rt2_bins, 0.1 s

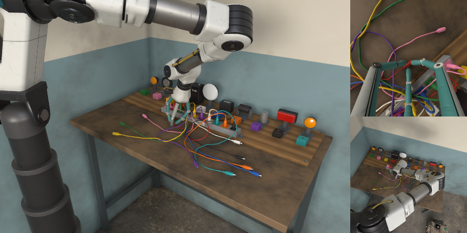R 490 -345 19, 20 26 -94, 98 -14 16, 18, tips 0 -15 199, 13 7 199, -13 8 200. Base. Camera -589 -516 608, 88 13 -46, 14 -99 -1

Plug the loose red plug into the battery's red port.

0 129 129 127 128 128 128 229 128 128 128 128 128 128 128 128 128 128 128 128
